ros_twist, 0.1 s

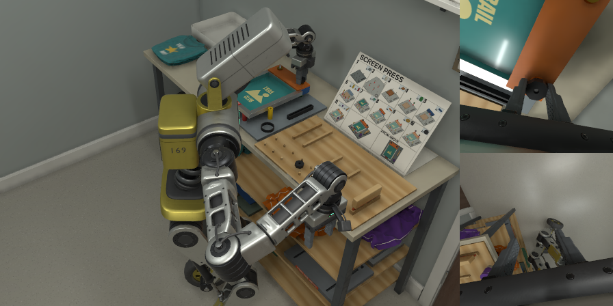R 298 -389 1056, 0 0 -100, -83 -56 0, 60. L 405 575 897, 0 0 -100, 67 74 0, 31. Base. Camera 52 -1179 2051, 2 75 -66, 100 -3 -1

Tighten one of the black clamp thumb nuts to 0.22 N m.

right_twist: {linear: {x: 0.000, y: 0.000, z: 0.000}, angular: {x: 0.00, y: 0.00, z: 0.00}}
right_gripper: {position: 0.060}
left_twist: {linear: {x: 0.000, y: 0.001, z: -0.003}, angular: {x: 0.00, y: 0.00, z: -2.07}}
left_gripper: {position: 0.026}
cmd_vel: {linear: {x: 0.000, y: 0.000}, angular: {z: 0.00}}
